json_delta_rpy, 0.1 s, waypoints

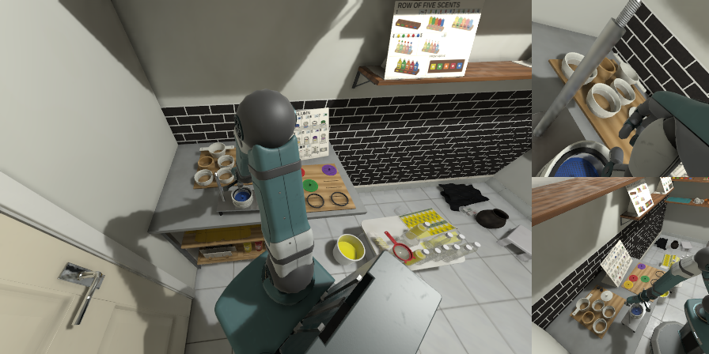R 503 -119 930, 6 -2 -100, 96 -28 6, 7, tips 18 32 106, 18 63 108, 6 44 74. Base. Head -39 49. Camera 1 123 1598, 51 -42 -75, -63 -77 0

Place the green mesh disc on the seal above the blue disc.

{"arm": {"position": {"x": 0.3, "y": -2.8, "z": 9.9}, "rotation": {"roll": 0.4, "pitch": 0.2, "yaw": 0.1}, "grip": 0.10, "thumb": {"thumb_x": 0.0, "thumb_y": -4.0, "thumb_z": 0.0}, "index": {"index_x": 0.0, "index_y": 3.0, "index_z": 0.0}, "middle": {"middle_x": 0.0, "middle_y": -0.6, "middle_z": -0.4}}, "base": {"forward": 0.7, "left": 0.0, "turn_left": 0.0}, "head": {"pan": 0.5, "tilt": 0.1}}
